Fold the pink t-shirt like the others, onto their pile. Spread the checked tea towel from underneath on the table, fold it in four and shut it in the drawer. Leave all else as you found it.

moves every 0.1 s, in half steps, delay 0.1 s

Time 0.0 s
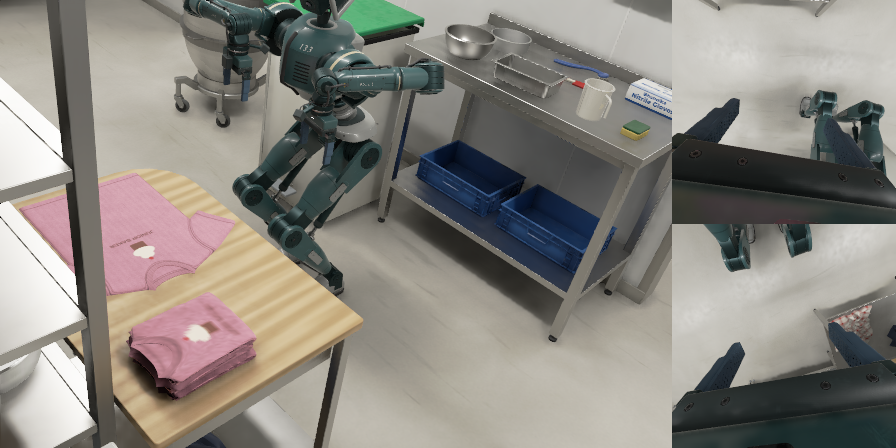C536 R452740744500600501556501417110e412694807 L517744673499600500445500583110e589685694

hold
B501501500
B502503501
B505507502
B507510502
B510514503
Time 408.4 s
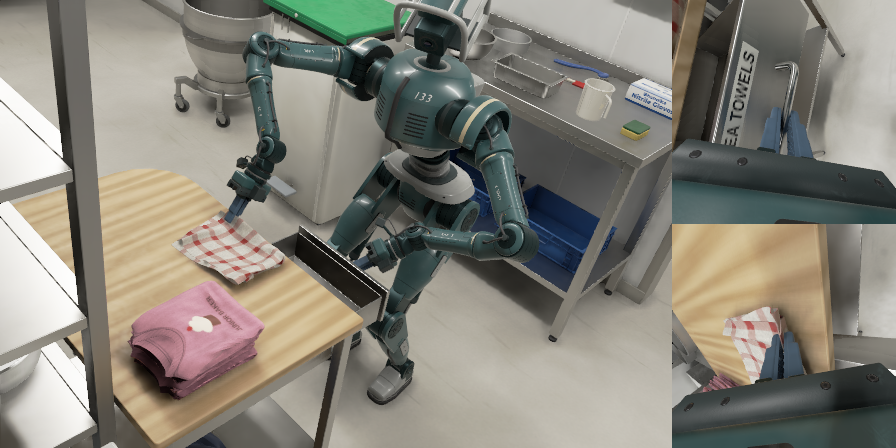C536 R466770614460583461560556557003e472685698 L547798610419558487547576545010e639730571

Re500510506 Le507510495
hold
R501502502e500506504 Le503506497
hold
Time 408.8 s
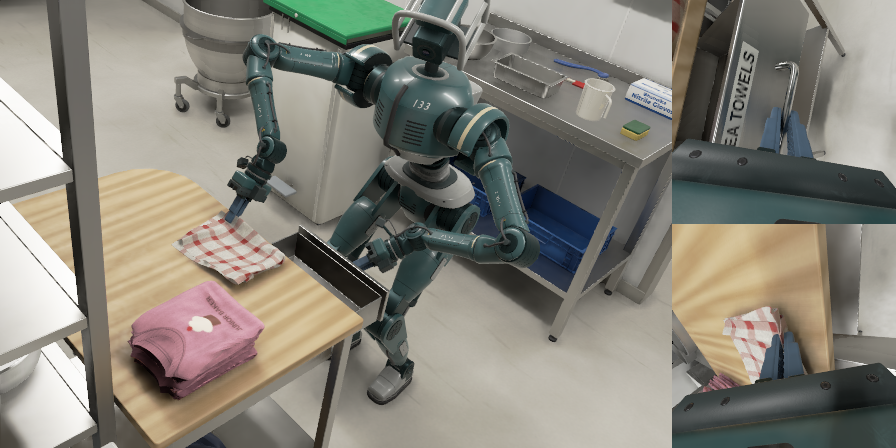C536 R466770614460583461560556557003e472686699 L547798610419558487547576545010e640732571

hold
hold
hold
hold
L503496503
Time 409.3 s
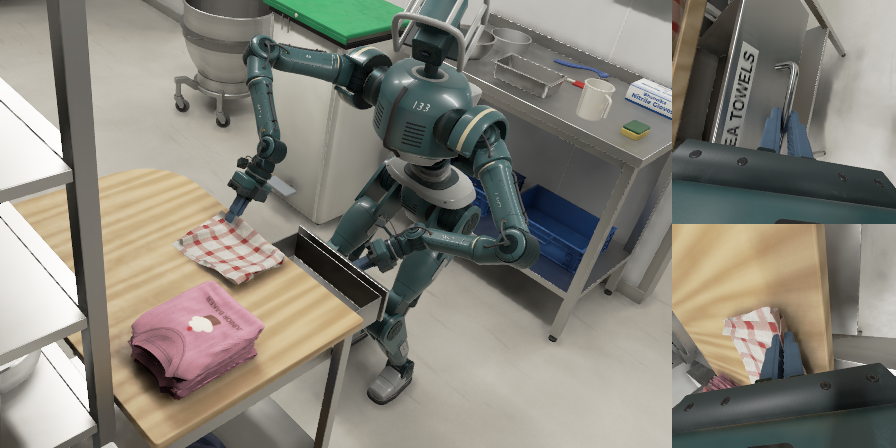C536 R466770614460583461560556557003e472687699 L547798610419558487547576545010e640732571

L507496506501502502500
R500500500 L513496512502502499500
L517496517504502499500
L520496518506502498500
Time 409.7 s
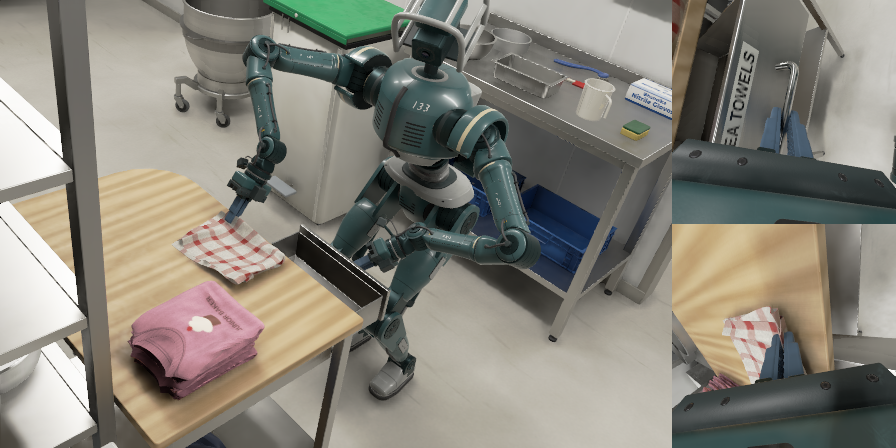C536 R466770614460583461560556557003e472687699 L548798612419558488547575545010e641732571

L520496518
L520492518504502499500
L520492518504502499500
L516492513504502499500
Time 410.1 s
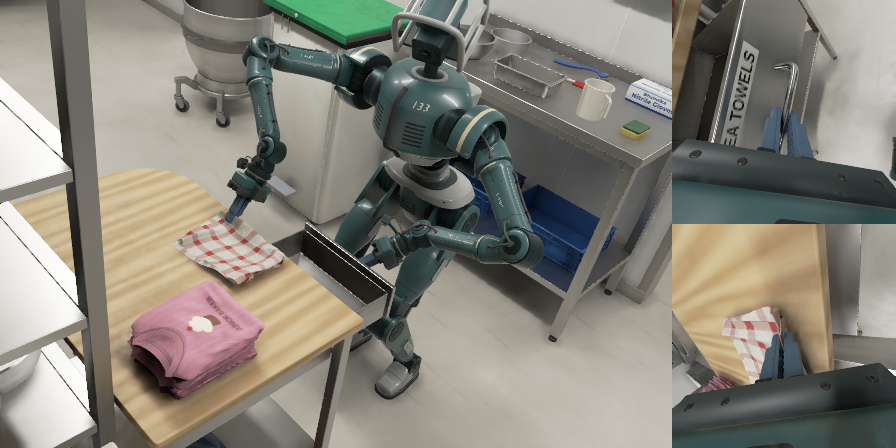C536 R466771614460583461560556557003e472687699 L552798615420560490549573547010e643732571

L511492511
L507492506
hold
hold
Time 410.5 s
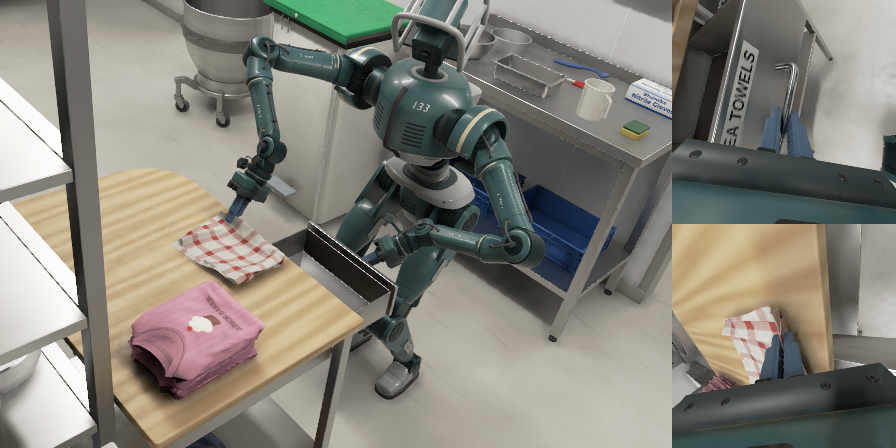C536 R466770614460583461560556557003e472687699 L553798616421560491550572548010e643732572

hold
L506492504502502499500
L510492509
L516492513504502499500
L520490518504502499500
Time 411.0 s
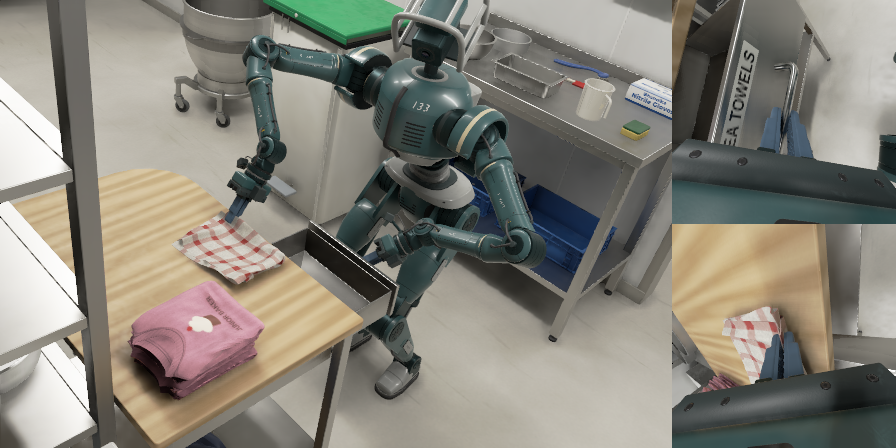C536 R466771614460583461560556557003e472687699 L554798618421561493551571549010e644732572

L520490518506502498500
L520490518506502498500
L516490515504502499500e502492499
L513490512502502499500e499492498
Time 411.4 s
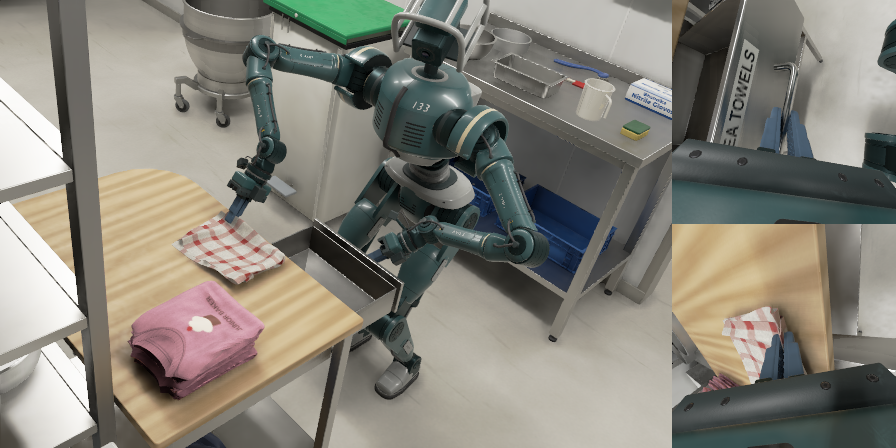C536 R466771614460583461560556557003e472687699 L558798621423564496553568551010e645732572

L508488505e503494501
L506488504e505496502
Le505496502
hold
hold
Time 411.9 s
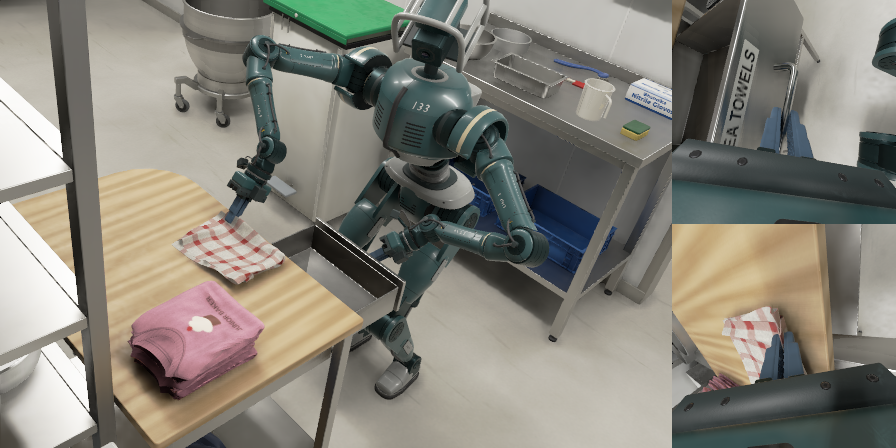C536 R466770614460583461560556557003e472687699 L559798622423564496553567551010e645731572

L506490504502502499500
L510490509
L516490513504502499500
L519490516506502498500
L520490518507502495500
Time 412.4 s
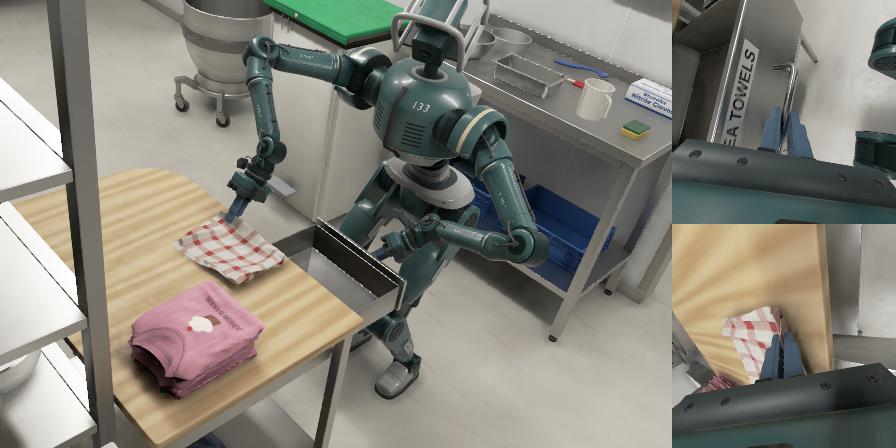C536 R466771614460583461560556557003e472687699 L560798623424566498555565553010e646731572

L520490518505502496500
L516490515506502498500
L513490512504502499500
hold
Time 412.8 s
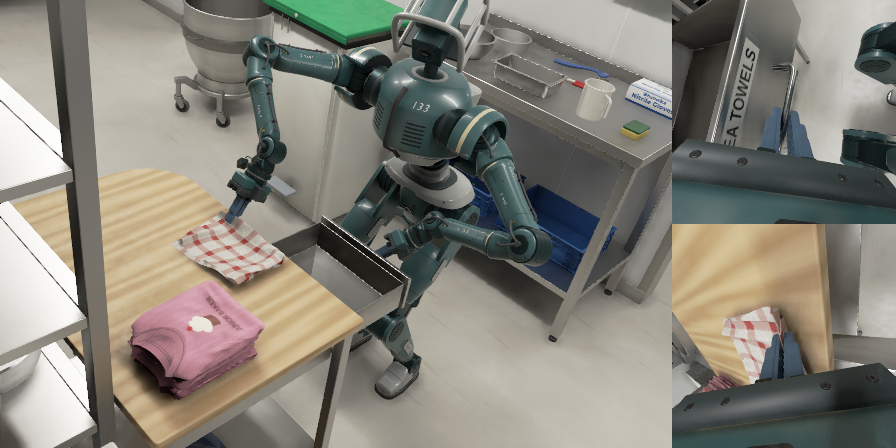C536 R466771614460583461560556557003e472687699 L563798626427568501557561555010e647731572

hold
hold
L507490506502502499500
L510490509
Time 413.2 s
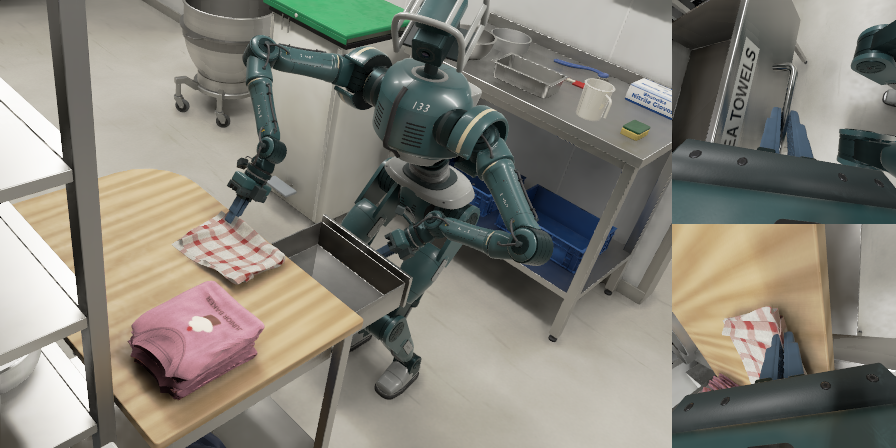C536 R466771614460583461560556557003e472687699 L564798627427569502558560556010e648731572

L513490512504502499500
L516490515506502498500
L520490518507502495500
L520490518507502495500
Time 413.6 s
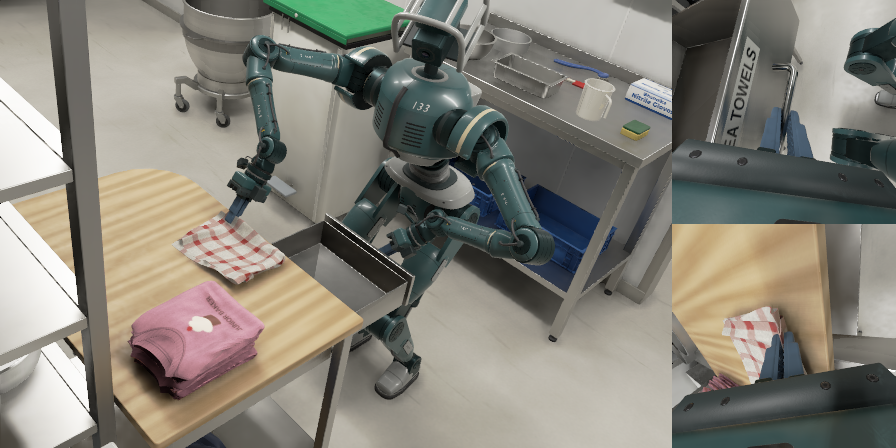C536 R466771614460583461560556557003e472687699 L567798629429570504559557557010e649730573

L516492515506502498500
L517494517506502498500
hold
hold
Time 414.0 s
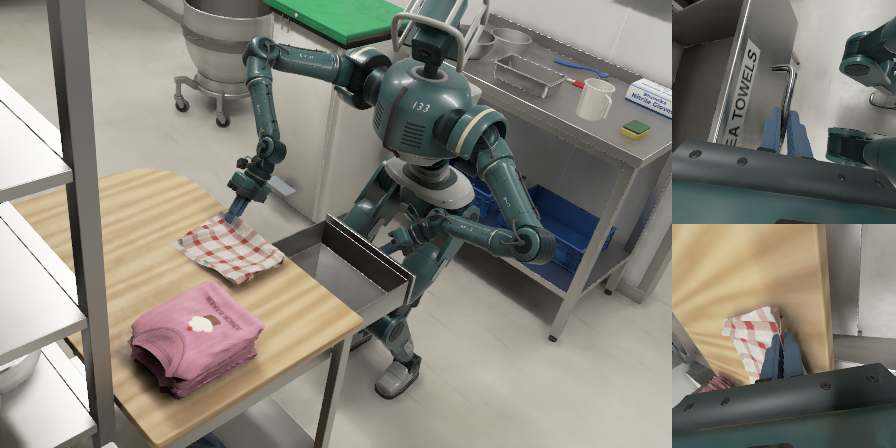C536 R466771614460583461560556557003e472687699 L567797630429570505559556558010e649730573

L516498515
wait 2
L516498513
L512496510
L509494507505502496500
L506492504
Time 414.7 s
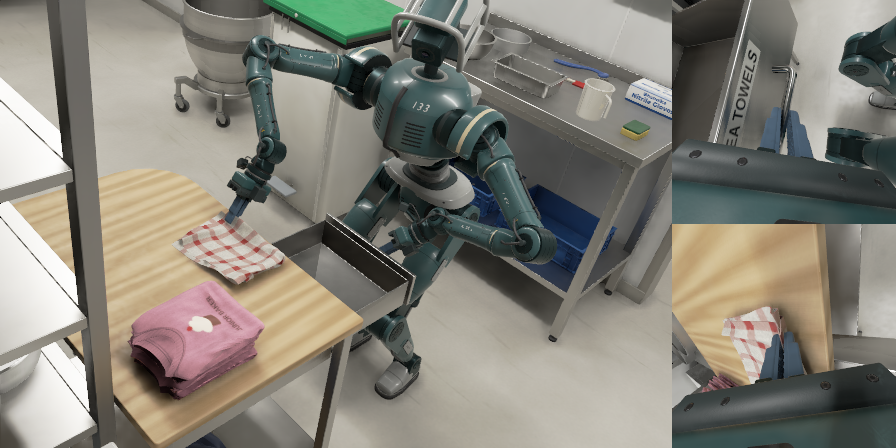C536 R466771614460583461560556557003e472687699 L567797630430571506560555558010e649729572

L505490502
L503490501
L501498502
L503490501
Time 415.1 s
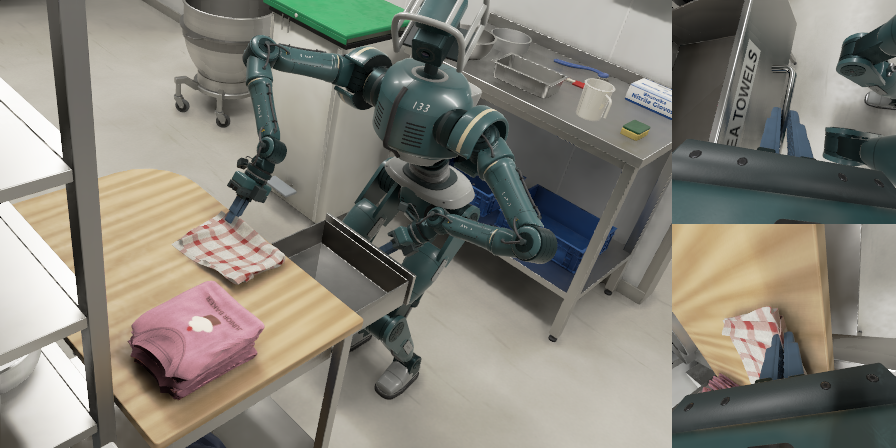C536 R466770614460583461560556557003e472687699 L567797630431572507561553559010e649729572

hold
hold
hold
L501500502501502502506
L501500502501502502517
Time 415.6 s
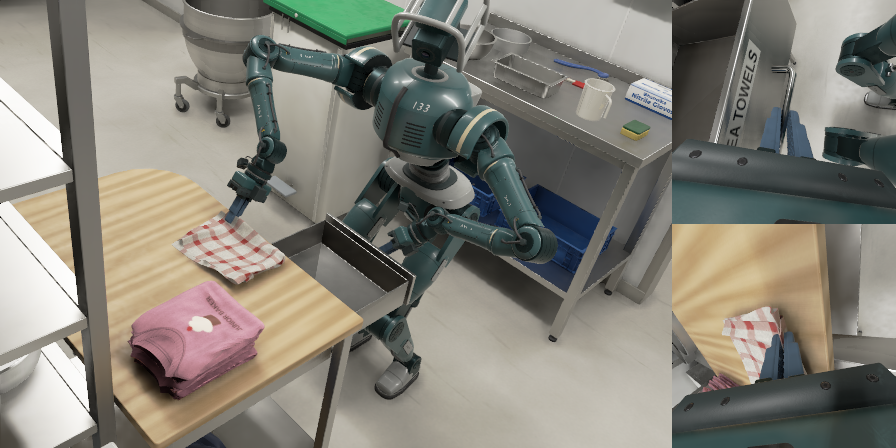C536 R466770614460583461560556557003e472687699 L567796630430571507561554559012e649729572

L505504502
L510508503499500498511
hold
L504506500
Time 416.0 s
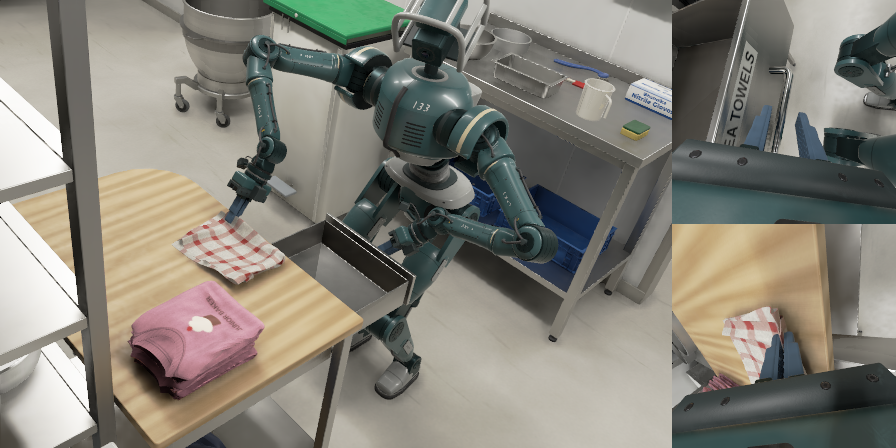C536 R466770614460583461560556557003e472687699 L568797631430571508561553558032e650729572

hold
hold
hold
R500500500 L500498500
Re499496498 L500492500e495492498
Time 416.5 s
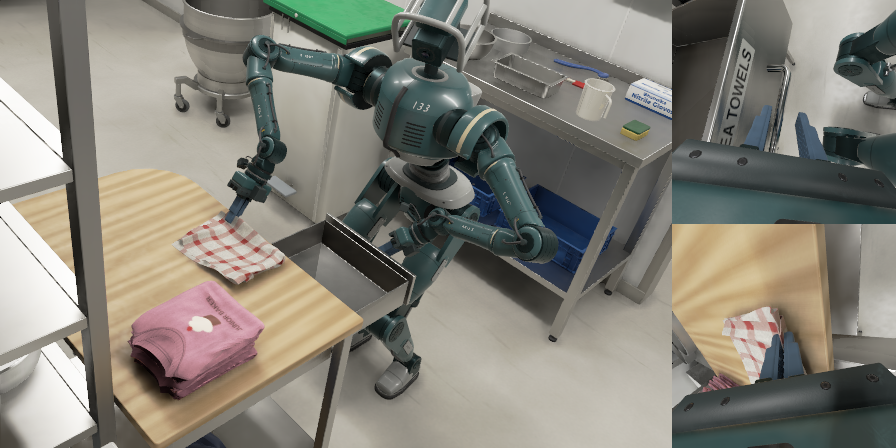C536 R466770614460583461560556557003e472687699 L568797631431572508561553558032e650729573

Re499494496 L500484500e495484498
R498502501e498490494 L500478500e497476499
Re499490492 L501472502e500472500
Re499488492 L501468502e500468500
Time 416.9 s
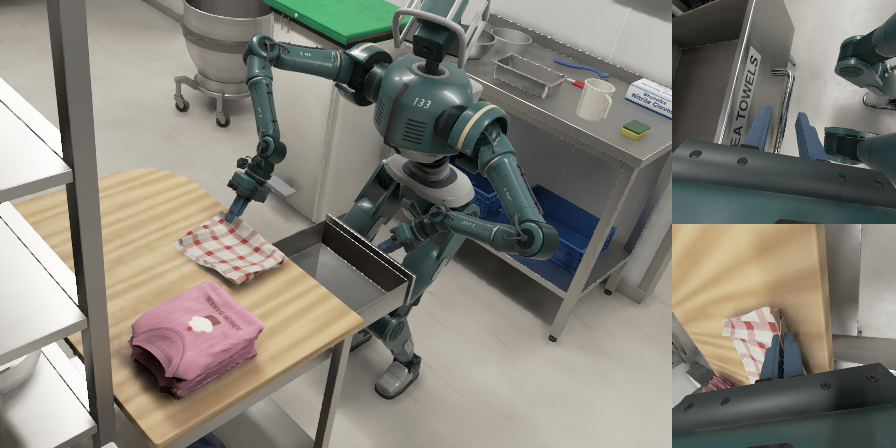C536 R466771615460583461560556557003e472685698 L568793631431572508561553558032e650724572

Re499488492 L500462500e500464500
Re499488492 L500460500e500462500
Re501486491 L500458500e500460500
R500500500e501486491 L500460500e501460502
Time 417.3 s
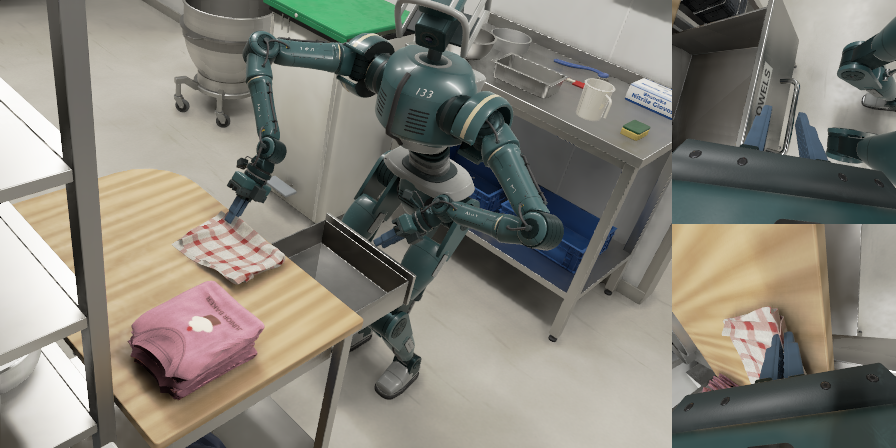C536 R466771614460583461560556557003e472682696 L568784631431572508561553558032e650716572

Re501486491 L500462500e501460502
Re503486490 L500466500e498462501
R500500500e502488493 L500470500e498468501
Re502492495 L500476500e500476500
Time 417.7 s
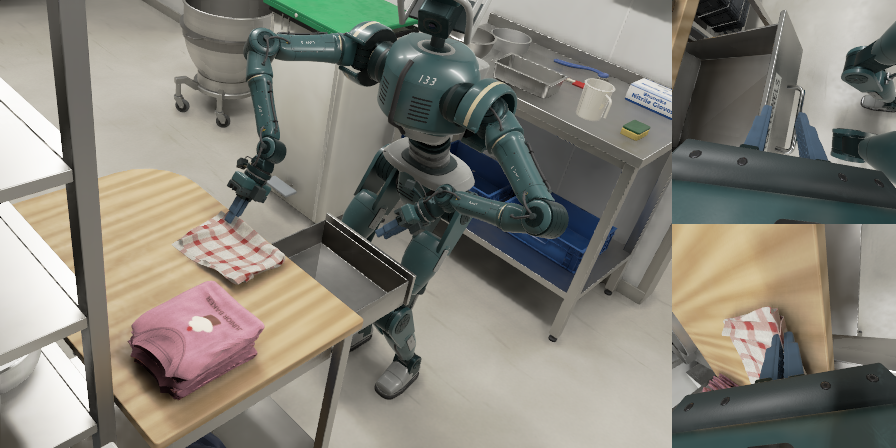C536 R466771615460583461560556557003e472679694 L568777631431572508561553558032e650709572

Re501494497 L500484500e500484500
R500498500 L500492500e500492500
Le500496500
hold
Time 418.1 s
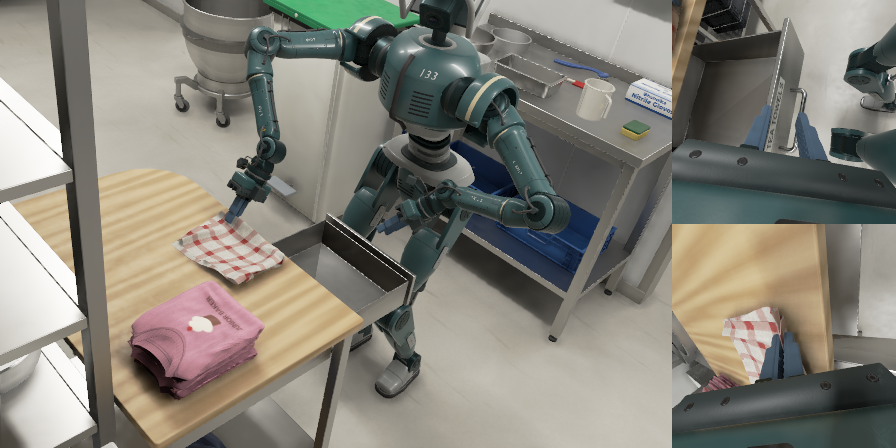C536 R466771614460583461560556557003e473679694 L568775631431572508561553558032e650706572

hold
L497498499
L488498490501498497500
L475496479502496493504
L458496467500494487500
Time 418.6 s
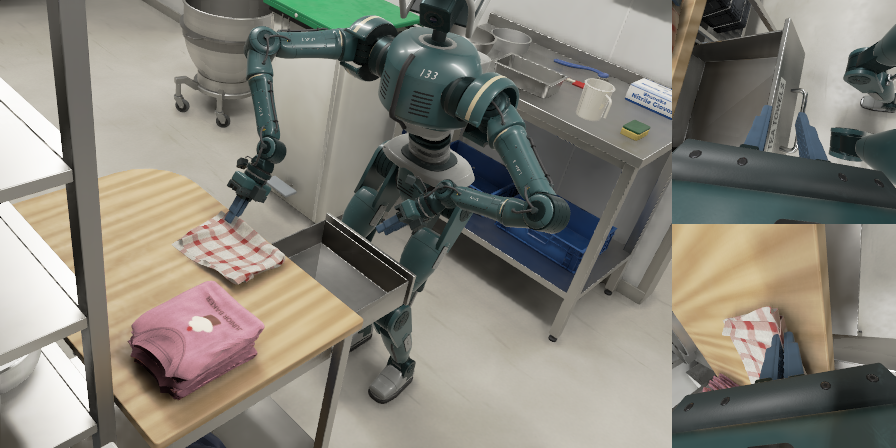C536 R466770614460583461560556557003e473679694 L567775630432573507561552559032e647706571

L447492460499494481506
L441488456500492478500e424470473
L441486456500492478500e422464476
L441482458499494479500e422458480
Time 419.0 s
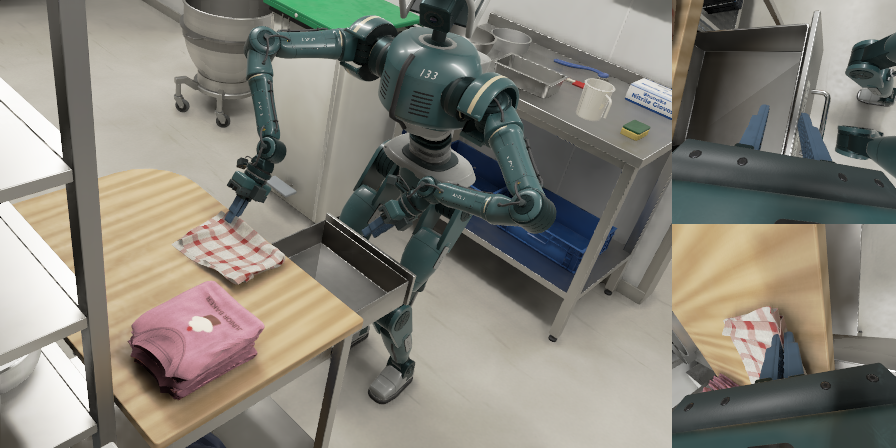C536 R466770614460583461560556557003e473679694 L555773621441581504565544563039e633700566

L445476461498494477505
L445470461497494475500
L446468465498494477500
L445468463498494477500
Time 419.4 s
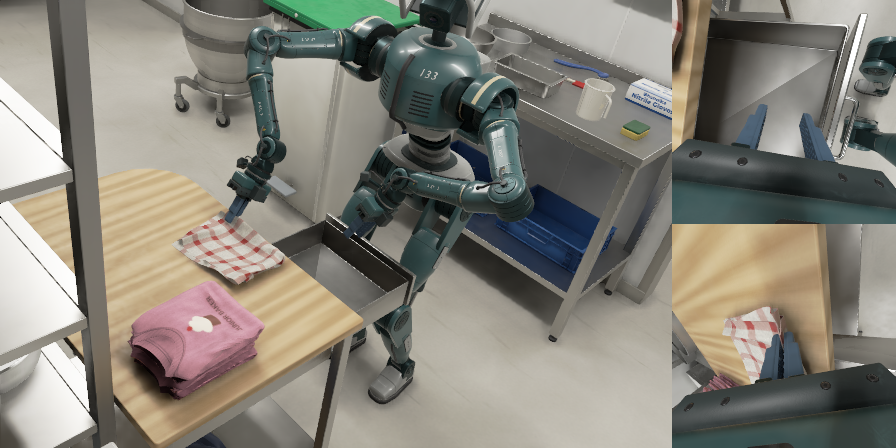C536 R466770614460583461560556557003e473679694 L543767612455589500568534565044e617690564

L444470464498494477505
L441476462496494478500
L441482462497496480500
L438488461497496480500e434474516
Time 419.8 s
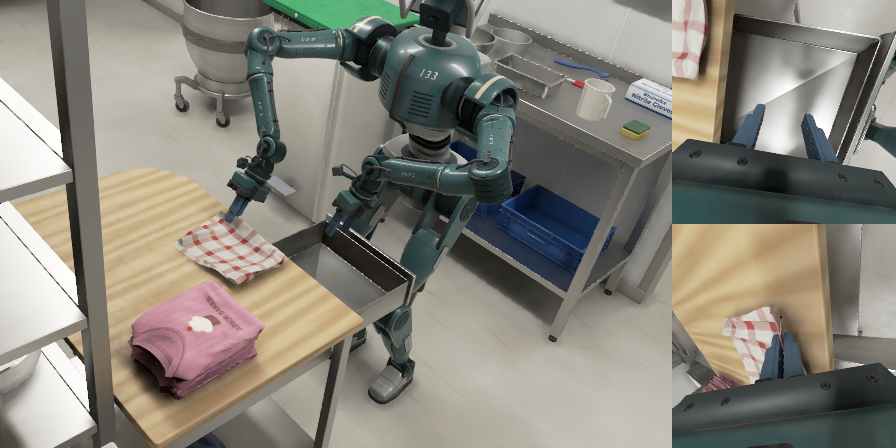C536 R466770614460583461560556557003e473679694 L531762604470595497570524567049e604683565

L438492459496496482500
L438494459496498482500
L437496457496498482500
L435496458494498485500
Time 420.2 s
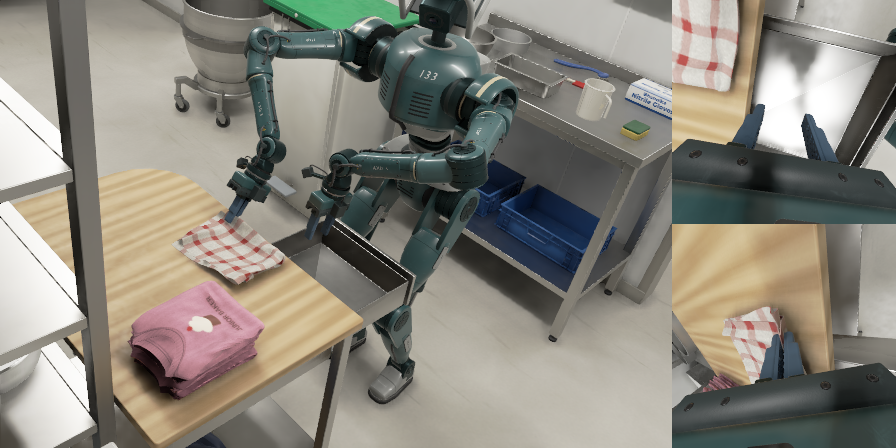C536 R466770614460583461560556557003e473679694 L518760596484598494571516568049e590680570

L436498460496498489500
L437506457
L440514459e452518531
L453522466498500501500
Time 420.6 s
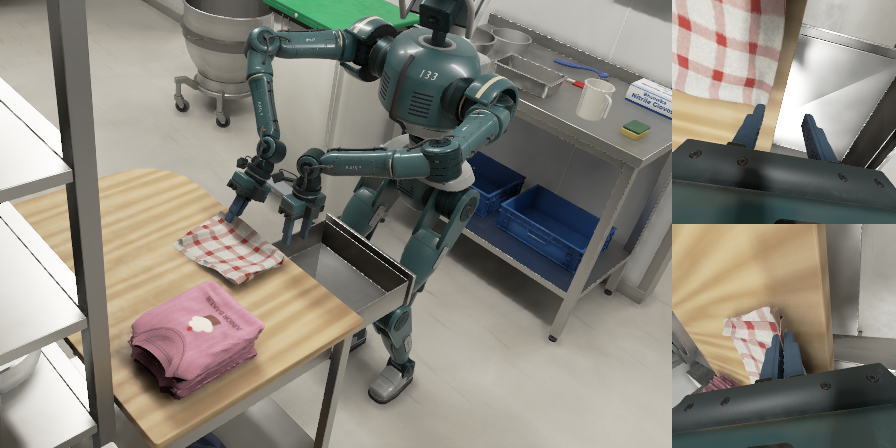C536 R466770614460583461560556557003e473679694 L505760587491599492572512569049e579684577

L468522478
L485516489
hold
hold
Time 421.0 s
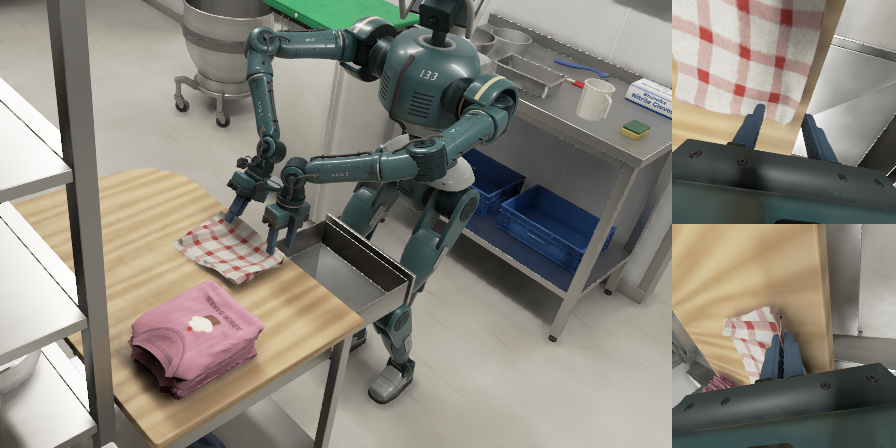C536 R466770614460583461560556557003e473679694 L499764583491599492572512569049e575686580

hold
L498504501
L496508501501500497500
L493514503503500497500
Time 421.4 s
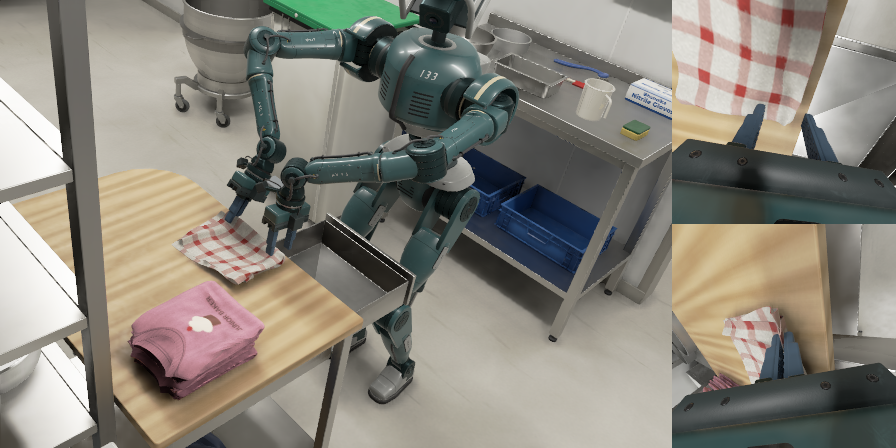C536 R466770614460583461560556557003e473679694 L498765583491599492572512569049e575687580

L493516505503500497500
L495520504
L497520503502500499500
L498522501
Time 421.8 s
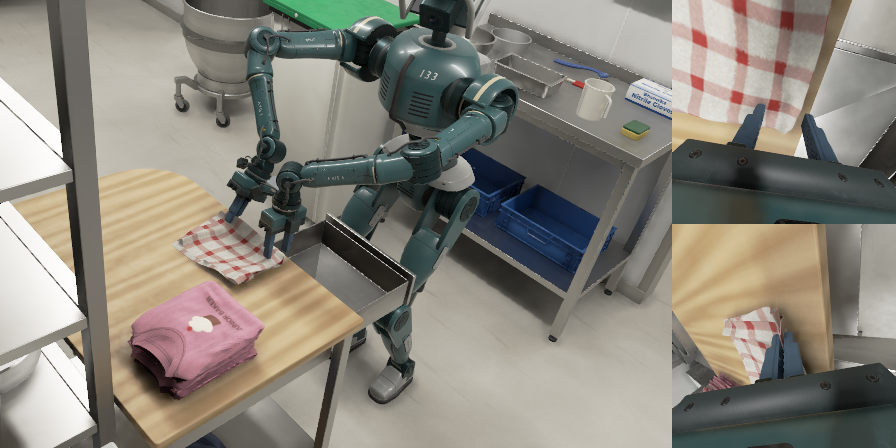C536 R466770614460583461560556557003e473679694 L497768584493600493572510569049e573690583

L500520500
L500518500
L500512500
L500508500
